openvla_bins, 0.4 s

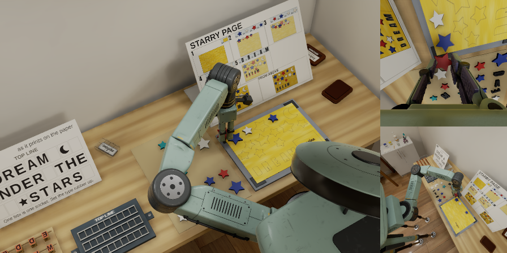R 106 13 1516, 4 60 80, 25 77 -59, 33. Base. Camera 2147, -5 -60 -80

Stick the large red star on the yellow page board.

193 107 146 128 131 131 58 128 128 128
